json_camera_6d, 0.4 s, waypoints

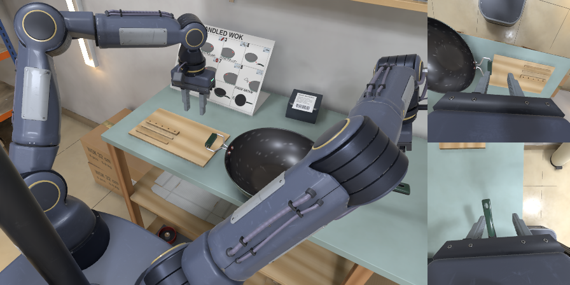R 434 43 698, 33 80 50, -44 60 -67, 61. L -55 -99 865, 0 74 67, -91 -27 30, 39. Base. Camera 746, 0 -74 -67
{"right": {"position": [0.434, 0.043, 0.698], "rotation": [0.834, 0.002, -0.552, -0.442, 0.600, -0.666], "gripper": 0.061}, "left": {"position": [-0.055, -0.099, 0.865], "rotation": [-0.408, 0.613, -0.677, -0.913, -0.272, 0.303], "gripper": 0.039}, "base": [0.000, 0.000, 0.000]}

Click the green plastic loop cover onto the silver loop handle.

{"done": true}
